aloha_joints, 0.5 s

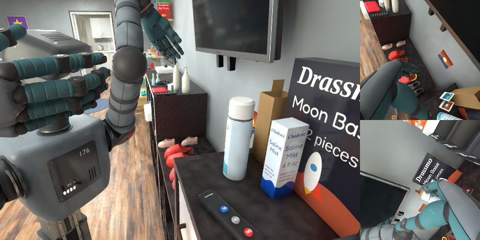R joints 82 48 -10 111 -65 67 -73, 305 -89 369, -31 94 14, 94 33 -13, 95, tips 39 2 125, 22 111 122, 4 112 125, -13 109 121, -28 104 102. L joints 144 -14 35 81 55 115 -147, 194 362 355, 72 8 -68, 47 -79 40, 96, tips 15 12 123, 21 -106 124, 4 -106 125, -13 -107 122, -28 -104 102. Torso joints 779. Camera 576 -220 392, -51 77 -39, 84 54 -1
[2.513, -0.242, 0.607, 1.422, 0.961, 2.010, -2.566, 1.00, 0.015, 0.012, 0.123, 0.021, -0.106, 0.124, 0.004, -0.106, 0.125, -0.013, -0.107, 0.122, -0.028, -0.104, 0.102, 1.429, 0.839, -0.167, 1.932, -1.137, 1.174, -1.268, 0.99, 0.039, 0.002, 0.125, 0.022, 0.111, 0.122, 0.004, 0.112, 0.125, -0.013, 0.109, 0.121, -0.028, 0.104, 0.102, 0.779]

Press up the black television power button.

[2.513, -0.242, 0.607, 1.422, 0.961, 2.010, -2.566, 1.00, 0.015, 0.012, 0.123, 0.021, -0.106, 0.124, 0.004, -0.106, 0.125, -0.013, -0.107, 0.122, -0.028, -0.104, 0.102, 1.430, 0.839, -0.167, 1.932, -1.137, 1.174, -1.268, 0.30, 0.060, 0.101, 0.076, 0.026, 0.139, 0.102, 0.004, 0.151, 0.104, -0.017, 0.142, 0.100, -0.039, 0.119, 0.090, 0.779]
